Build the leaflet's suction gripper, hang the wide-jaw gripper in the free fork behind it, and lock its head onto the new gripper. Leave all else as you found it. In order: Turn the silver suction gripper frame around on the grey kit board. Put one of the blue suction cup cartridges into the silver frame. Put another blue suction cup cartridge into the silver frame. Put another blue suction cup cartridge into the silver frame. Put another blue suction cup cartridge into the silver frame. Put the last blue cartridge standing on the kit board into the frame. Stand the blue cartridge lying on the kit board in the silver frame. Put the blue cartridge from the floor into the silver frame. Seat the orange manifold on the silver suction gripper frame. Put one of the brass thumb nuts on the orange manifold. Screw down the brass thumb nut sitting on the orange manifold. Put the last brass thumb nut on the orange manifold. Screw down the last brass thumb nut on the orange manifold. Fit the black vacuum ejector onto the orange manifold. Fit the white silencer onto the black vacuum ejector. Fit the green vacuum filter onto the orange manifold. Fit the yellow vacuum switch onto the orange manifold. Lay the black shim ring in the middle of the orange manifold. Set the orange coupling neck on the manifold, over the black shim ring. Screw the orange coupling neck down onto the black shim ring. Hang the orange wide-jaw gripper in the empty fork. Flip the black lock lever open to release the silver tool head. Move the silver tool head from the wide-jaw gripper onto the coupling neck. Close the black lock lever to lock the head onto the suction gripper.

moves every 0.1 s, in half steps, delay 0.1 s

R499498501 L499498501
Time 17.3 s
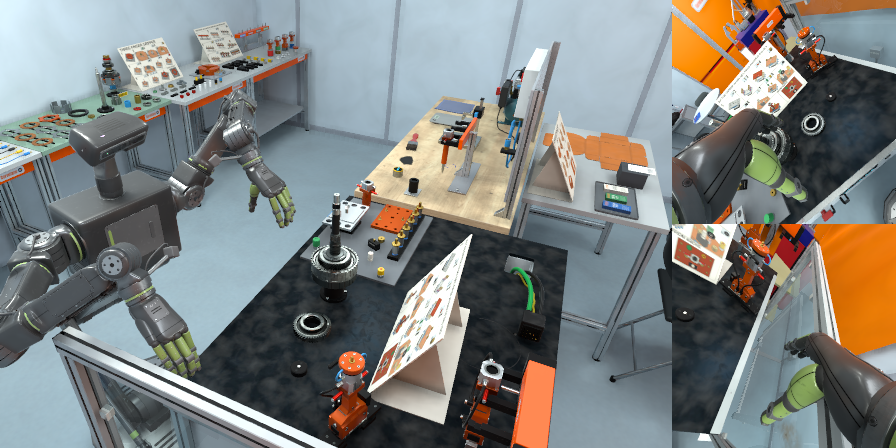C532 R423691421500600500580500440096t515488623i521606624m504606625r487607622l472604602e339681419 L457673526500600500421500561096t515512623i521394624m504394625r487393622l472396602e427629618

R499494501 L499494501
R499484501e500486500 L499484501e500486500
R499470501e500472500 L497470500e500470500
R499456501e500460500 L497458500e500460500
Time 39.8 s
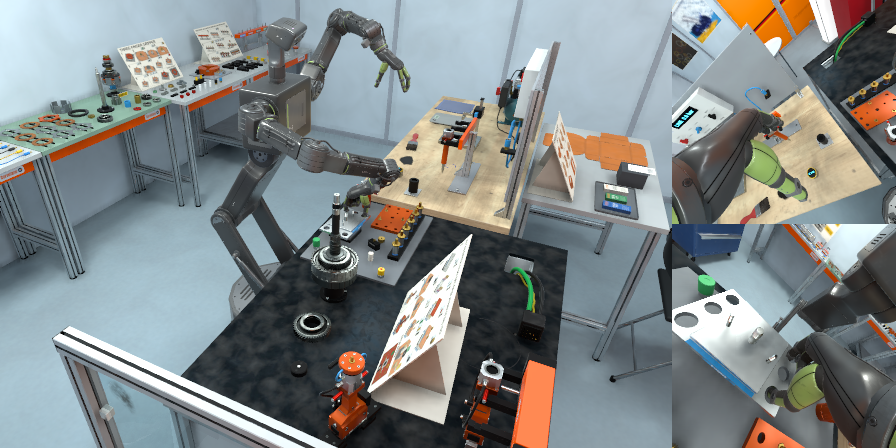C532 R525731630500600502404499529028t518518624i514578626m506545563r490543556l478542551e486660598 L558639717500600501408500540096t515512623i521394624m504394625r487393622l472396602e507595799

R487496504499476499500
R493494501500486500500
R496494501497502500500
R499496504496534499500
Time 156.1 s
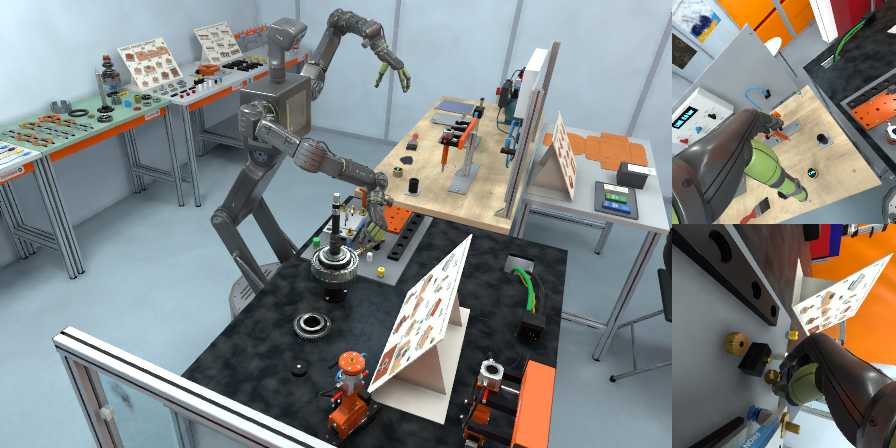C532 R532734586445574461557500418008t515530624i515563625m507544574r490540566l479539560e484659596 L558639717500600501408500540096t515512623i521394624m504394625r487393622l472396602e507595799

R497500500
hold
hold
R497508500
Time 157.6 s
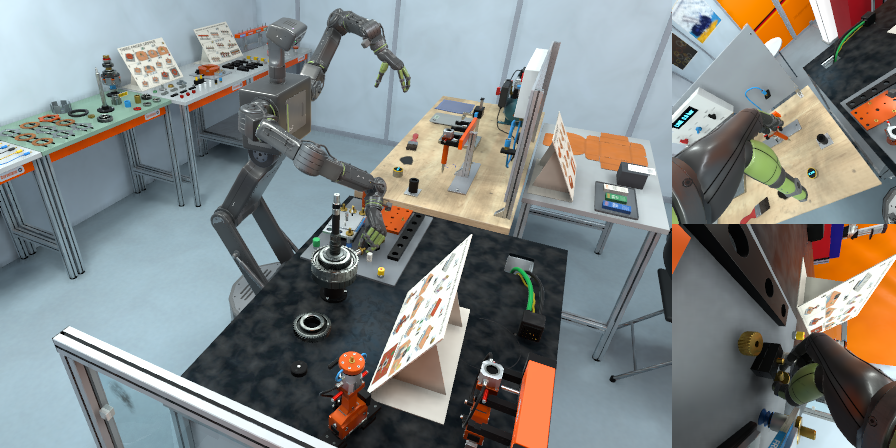C532 R532739585446574461558499419008t515530624i515563625m507544574r490540566l479539560e484662596 L558639717500600501408500540096t515512623i521394624m504394625r487393622l472396602e507595799

Rt500504500i500496500
Rt500504500i500496500
Rt500505500i500495500
Rt501504498i501496498
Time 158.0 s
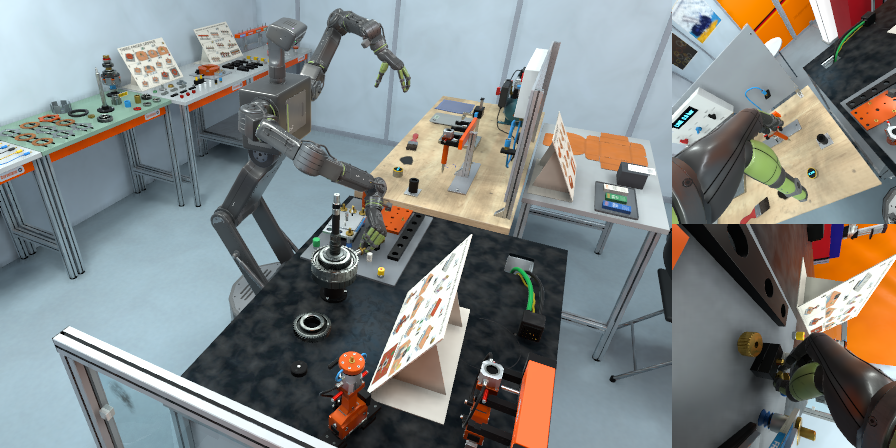C532 R532739585446574461558499419000t515536625i516558626m506544574r490540566l479539560e484662596 L558639717500600501408500540096t515512623i521394624m504394625r487393622l472396602e507595799

Rt501509496i502490496m500500497r500500497l500500497
Rt502514494i503486494l501500497
Ri502487495m500500497r500500497
Rm500500497r500500497l501501497
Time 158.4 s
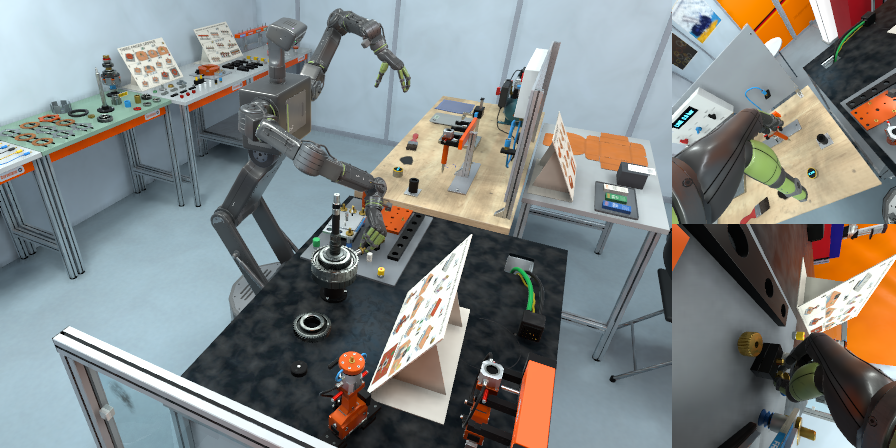C532 R532739585446574461558499419000t515537624i517557625m507544572r490540564l479539557e484662596 L558639717500600501408500540096t515512623i521394624m504394625r487393622l472396602e507595799

Rt501512496m500500497
Rm500500497r500500497l500500498
Rm500500497r500500497l500500498
hold
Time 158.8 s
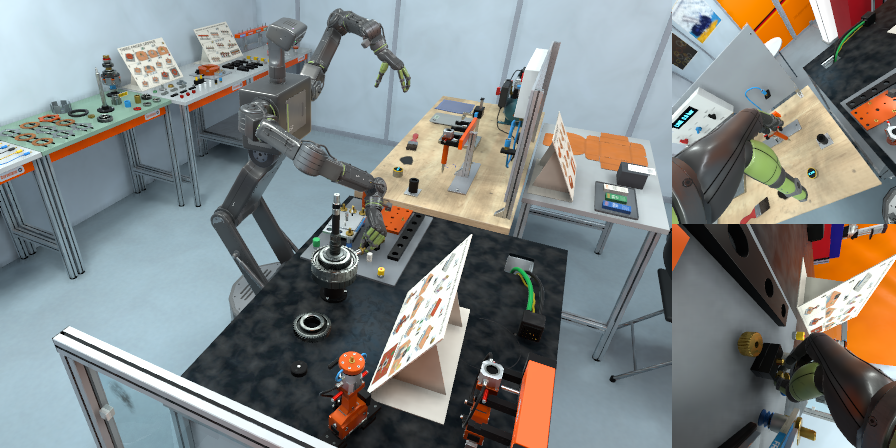C532 R532739585446574461558499419000t515537624i516557625m507544568r490540561l479540555e484662596 L558639717500600501408500540096t515512623i521394624m504394625r487393622l472396602e507595799

R497492500503500497500t502513496m500500497r500501497l500501498
R496480499509500492500
R494474497512502486500m500500497l500501498
R493472496512502483500m500501498r499501499
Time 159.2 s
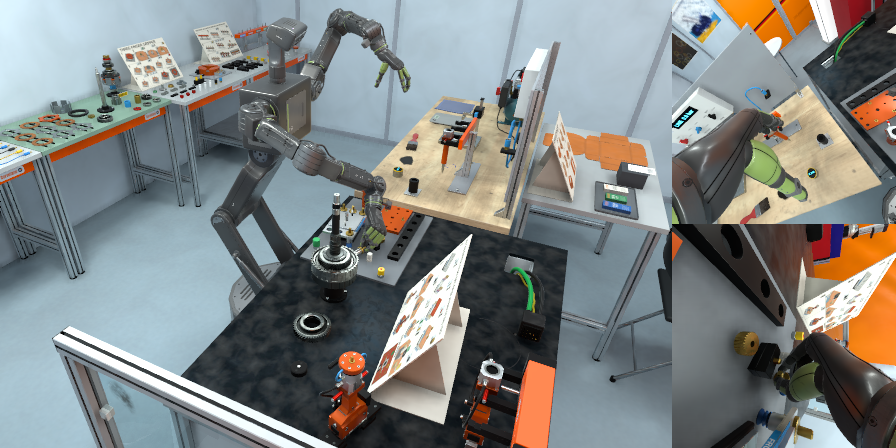C532 R532737585448577463558500419000t515537624i516557625m507544565r490541557l479541552e482661595 L558639717500600501408500540096t515512623i521394624m504394625r487393622l472396602e507595799

R492472494514502480500
R489470494517502475500
R486470494522502471500r500502499l500501500e438476460
R486468494523502469500
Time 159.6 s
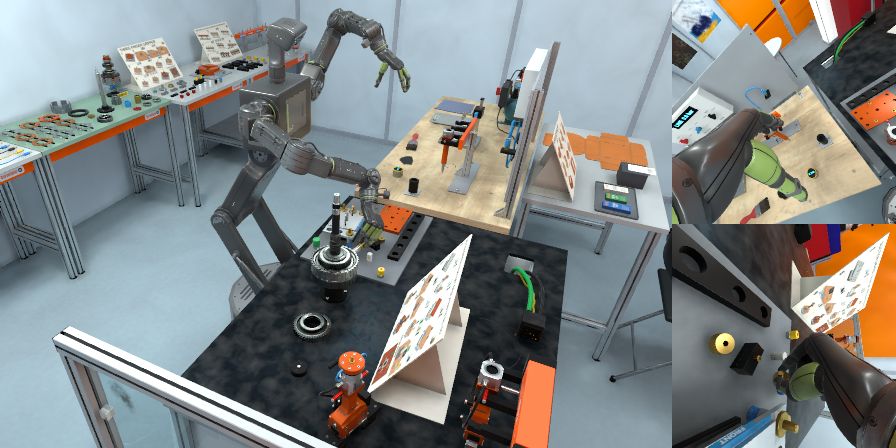C532 R531732585460587472557500418000t515537624i516557625m507545563r490542556l478541551e473657587 L558639717500600501408500540096t515512623i521394624m504394625r487393622l472396602e507595799

R483470494522502471500
R482474493520502469500
R480478494522502468500
R480480494522502468500
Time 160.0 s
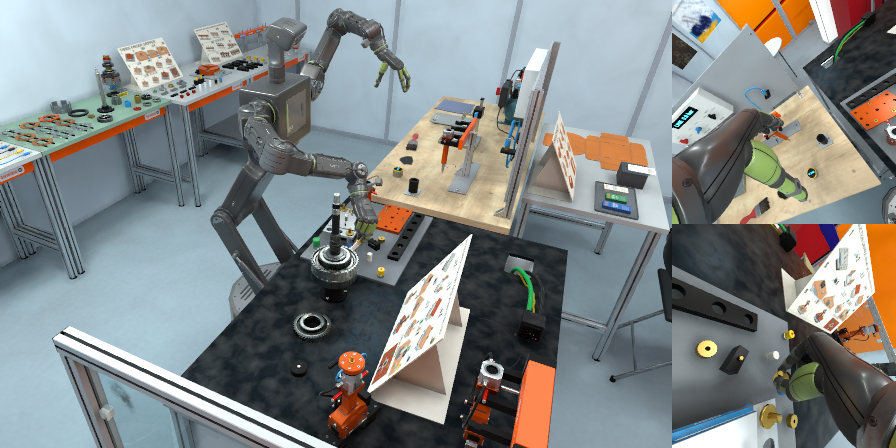C532 R529726584481597487556500417000t515537624i516557625m507545563r490543556l478542551e457654580 L558639717500600501408500540096t515512623i521394624m504394625r487393622l472396602e507595799

R477482494522502471500
R479482493523502469500
R477484491522502468500
R476486493520502469500
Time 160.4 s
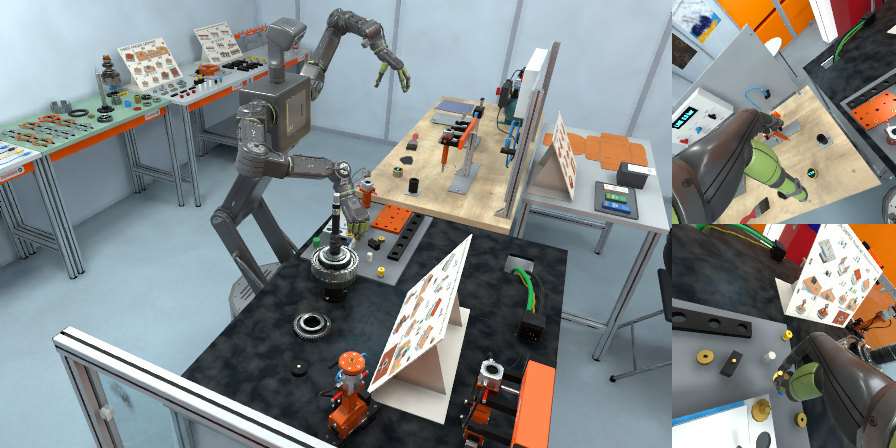C532 R526723583501600501555500417000t515537624i516557625m507545563r490543556l478542551e439654576 L558639717500600501408500540096t515512623i521394624m504394625r487393622l472396602e507595799

R475488494520502469500
R476488493522502468500
R475492491522502468500
R475494491522502468500
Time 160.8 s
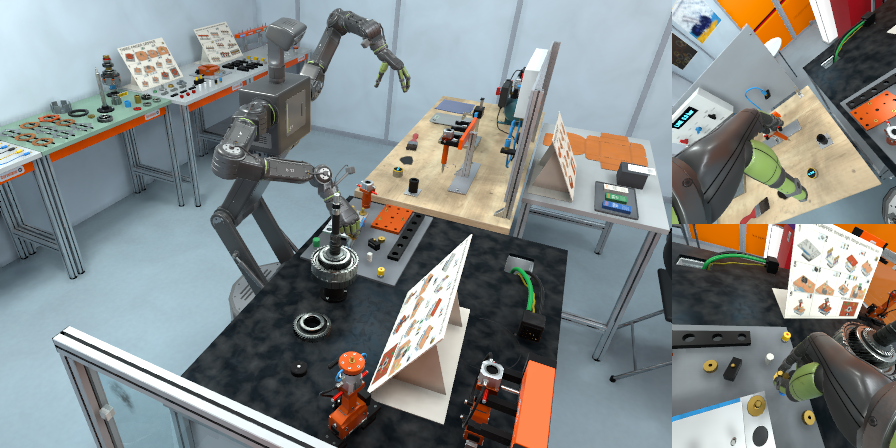C532 R522720581528594518554500416000t515537624i516557625m507545563r490543556l478542551e422656576 L558639716500600501408500540096t515512623i521394624m504394625r487393622l472396602e507595799

R475494491520502469500
R476494493520504469500
R477496494517502472500
R482496496514502478500
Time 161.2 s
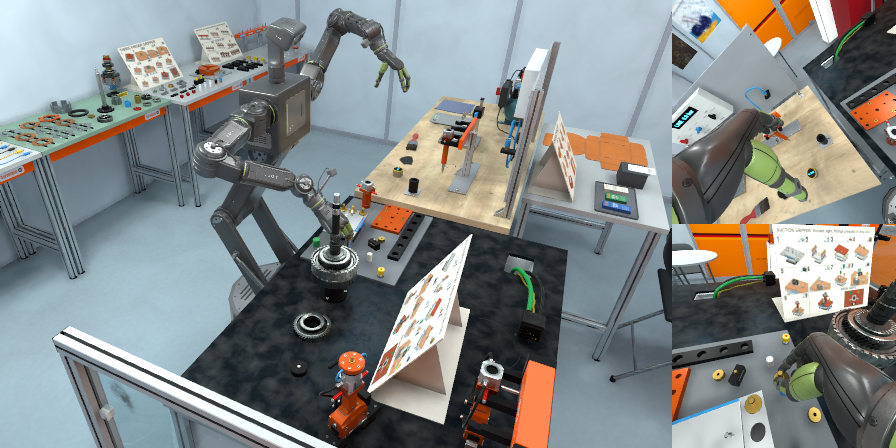C532 R518719580546584529553501415000t515537624i516557625m507545563r490543556l478542551e408656578 L558639716500600501408500540096t515512623i521394624m504394625r487393622l472396602e507595799

R487496498509502486500
R496498501503500494500
hold
R500498503
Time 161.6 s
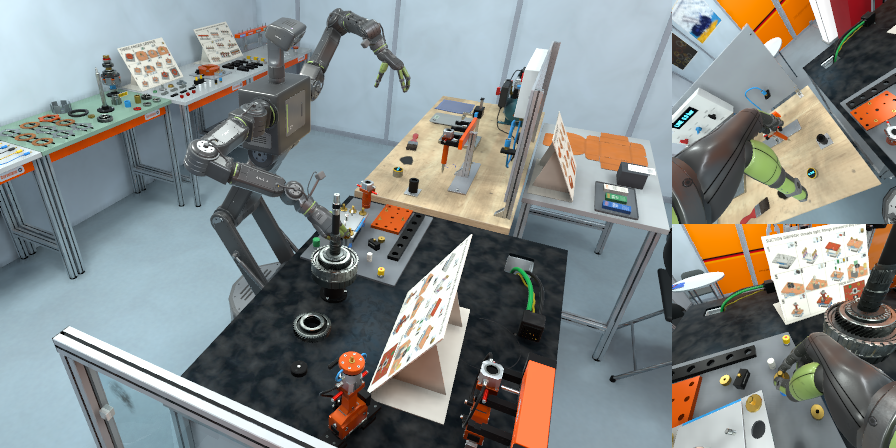C532 R515718579558573536552501415000t515537624i516557625m507545563r490543556l478542551e403655580 L558639716500600501408500540096t515512623i521394624m504394625r487393622l472396602e507595798

hold
hold
hold
R493480504500496500500
R486464508499490499500
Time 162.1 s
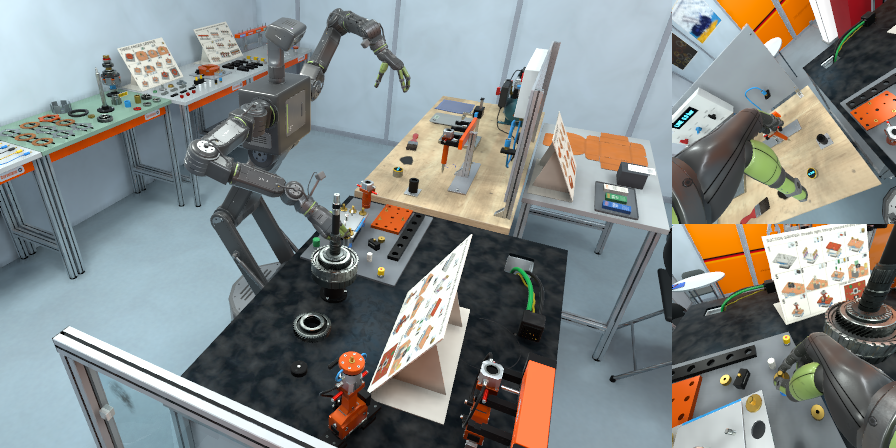C532 R515718579558573536552501415000t515537624i516557625m507545563r490543556l478542551e404655580 L558639716500600501408500540096t515512623i521394624m504394625r487393622l472396602e507595798

R481454512499486499500
R480454517499486499500
R484464529499490499500
R488480542
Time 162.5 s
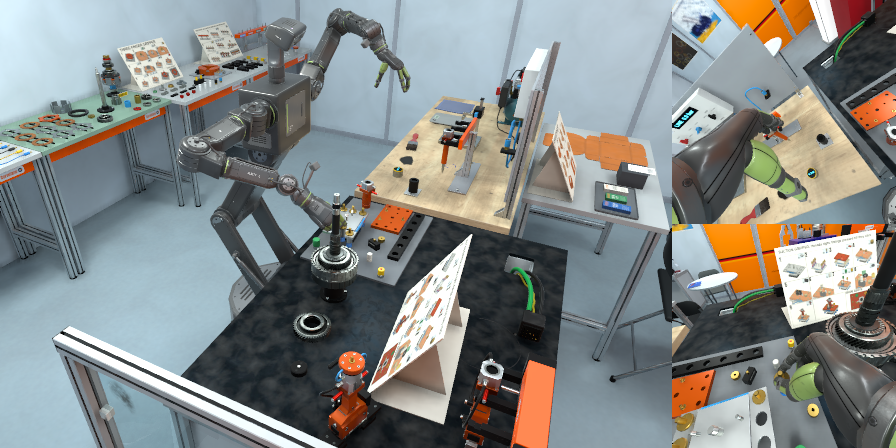C532 R511709582555573540560499420000t515537624i516557625m507545563r490543556l478542551e397653582 L558639716500600501408500540096t515512623i521394624m504394625r487393622l472396602e507595798

R494490548
R494496548
R495500547
R495500544
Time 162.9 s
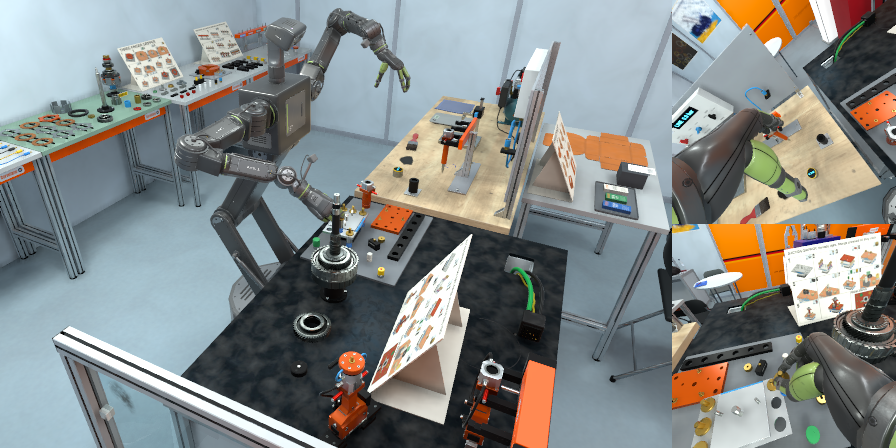C532 R510708591555573541561499420000t515537624i516557625m507545563r490543556l478542551e395653583 L558639716500600501408500540096t515512623i521394624m504394625r487393622l472396602e507595798

R498506533
R500512517
R498510507
hold
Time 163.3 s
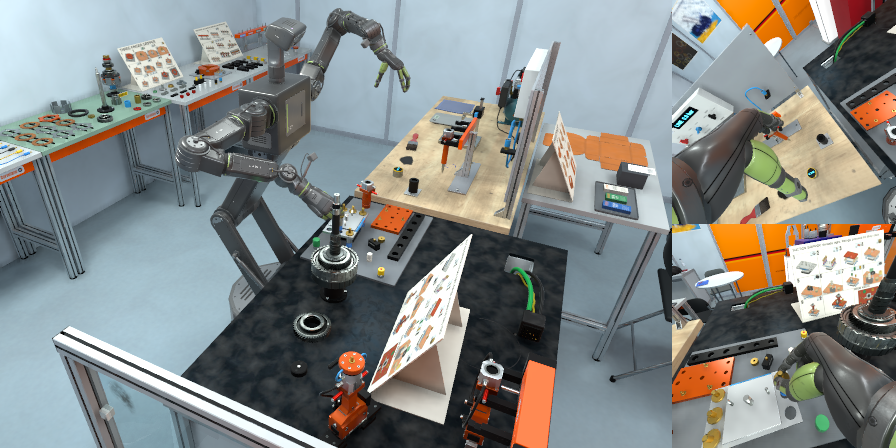C532 R509710597555573541561499420000t515537624i516557625m507545563r490543556l478542551e396654583 L558639716500600501408500540096t515512623i521394624m504394625r487393622l472396602e507595798

hold
hold
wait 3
R501504501
R501512501
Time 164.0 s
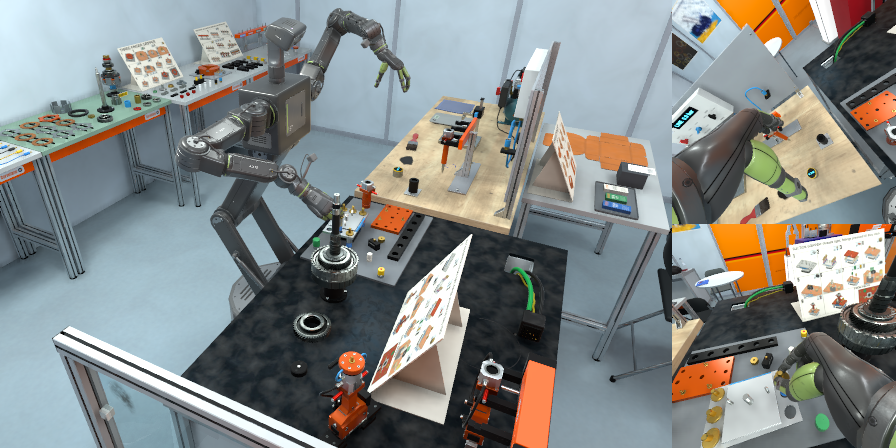C532 R509710597555573541561499420000t515537624i516557625m507545563r490543556l478542551e396654583 L558639716500600501408500540096t515512623i521394624m504394625r487393622l472396602e507595798

R499514501
R499512501
R499506501
hold
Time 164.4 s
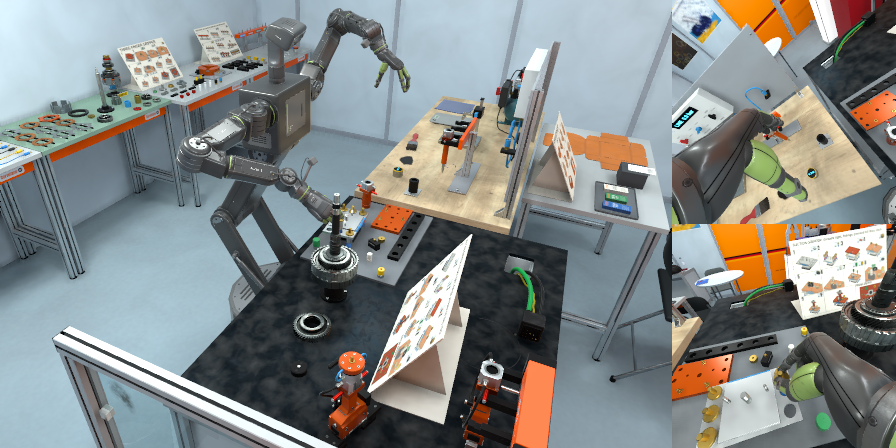C532 R510713597555573541561499421000t515537624i516557625m507545563r490543556l478542551e397654582 L558639716500600501408500540096t515512623i521394624m504394625r487393622l472396602e507595798

R499498501
hold
hold
R500514500
R500532500
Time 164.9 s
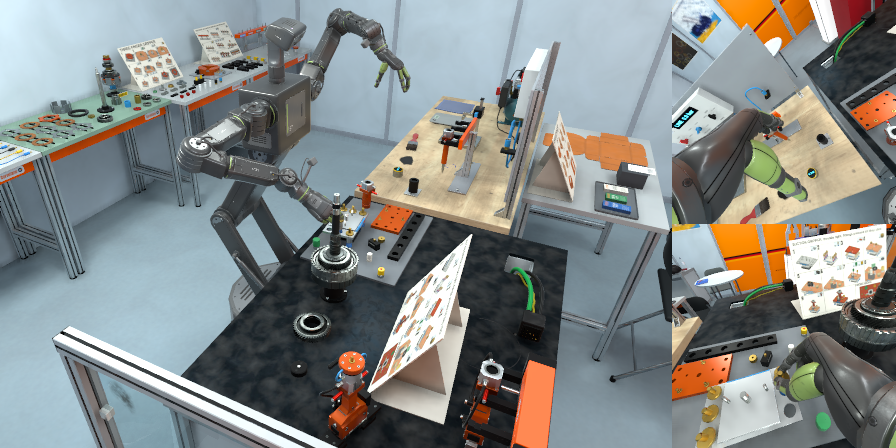C532 R509714597555573541561499421000t515537624i516557625m507545563r490543556l478542551e398654582 L558639716500600501408500540096t515512623i521394624m504394625r487393622l472396602e507595798

R500540503
R499540501
R496548499
R504532499
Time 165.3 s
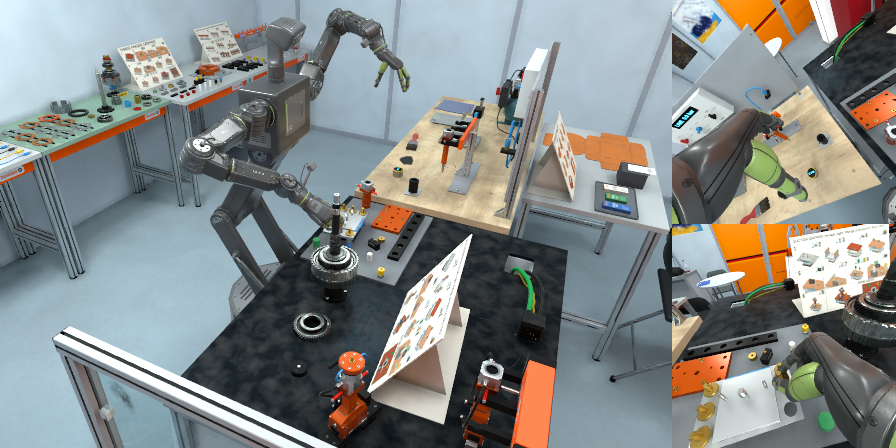C532 R509720597555573541561499421000t516536624i516556625m507545563r490543556l478542551e400655581 L557639717500600500408500540096t515512623i521394624m504394625r487393622l472396602e507595798

hold
hold
hold
hold
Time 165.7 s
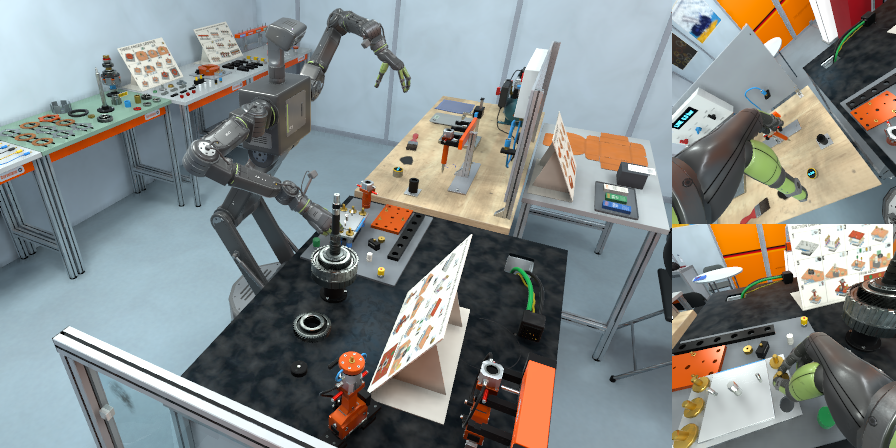C532 R510725596554573541561500421000t516536624i516556625m507545563r490543556l478542551e403656580 L558639716500600501408500540096t515512623i521394624m504394625r487393622l472396602e507595798

hold
Rt501507498i501494498
Rt501500500i500499500
Rt500498500i500502500
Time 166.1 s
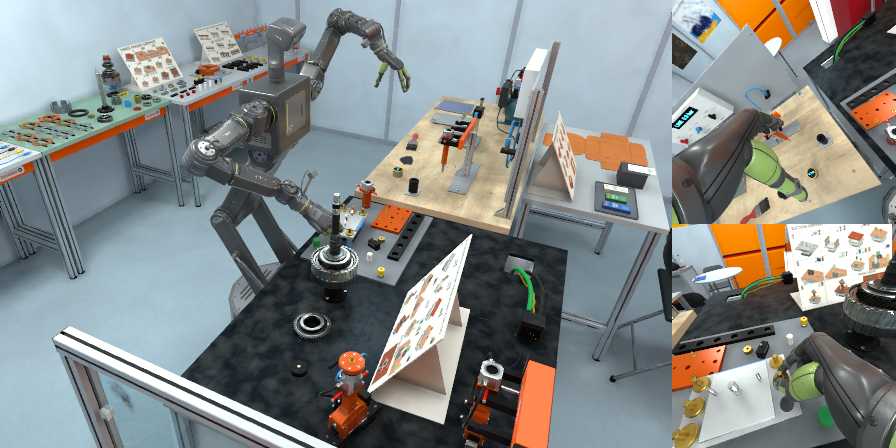C532 R510725596555573541561499421000t516536624i516556625m507545563r490543556l478542551e403656580 L558639716500600501408500540096t515512623i521394624m504394625r487393622l472396602e507595798

Rt500496500i500504500
Rt499494500i499506500m500500502r500499502l500499501
Ri499506500m500501504r500496504l501498505
Rt499497500m500499507r500499505l500499503
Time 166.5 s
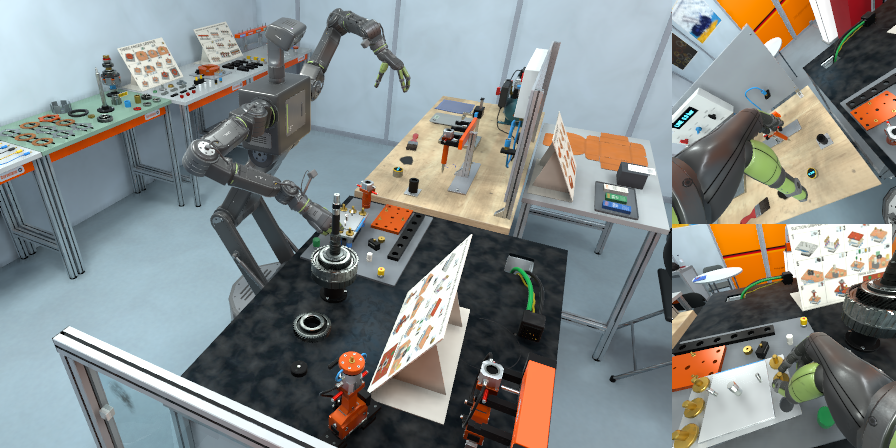C532 R510725596555573541561499420004t516533624i516559625m507545563r490543556l478542551e403656580 L558639716500600501408500540096t515512623i521394624m504394625r487393622l472396602e507595798

Rm500499504r500499503l501498505
Rm500498505r500501504l501499504
Rm499499504
R500488503r500501503l500500502
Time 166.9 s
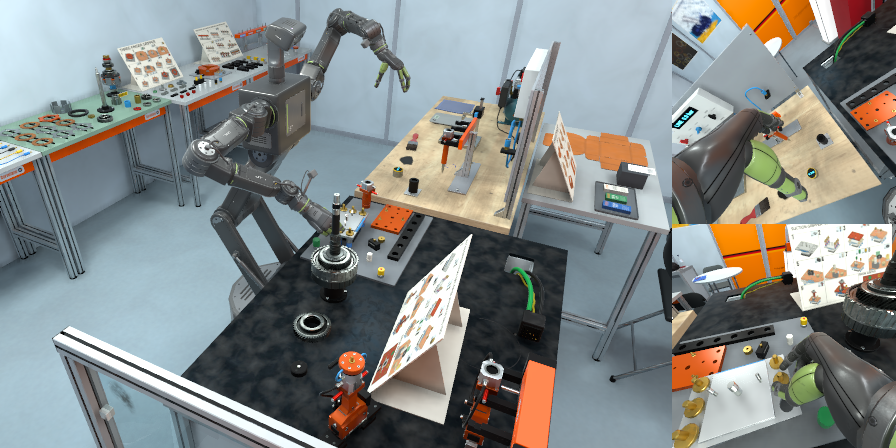C532 R510725596555573541561499420010t515529624i515564625m507544570r490541562l479539557e403656580 L558639716500600501408500540096t515512623i521394624m504394625r487393622l472396602e507595798

R500470503m500500502r500500502l500500502
R497460500497498503500m500501502
R496464496491496508500r500499501
R497470494481490518500r500499501
